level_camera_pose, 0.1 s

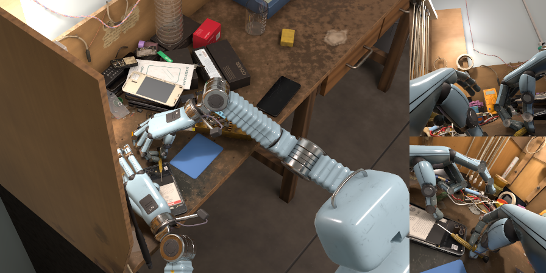R -121 1365 995, 2 99 -13, -99 0 -12, 2, tips 16 77 127, 25 94 127, 6 95 126, -12 130 122, -27 133 106. L -160 1323 919, -10 59 80, 60 68 -43, 108, tips 15 -31 126, 25 -155 128, 6 -155 127, -9 -63 72, -21 -61 62. Camera 2145, 0 79 61, 100 0 0
R470841499502599487401500488002t500500500i500500500m500500500r500500500l500500500 L460831480490559580560568457108t500500500i500500500m500500500r500500500l500500500

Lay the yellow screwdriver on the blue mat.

R470841499502599487401500488000t501509498i499494498m500494498 L460832480489559580560568457108t499502500r500500499l501500500
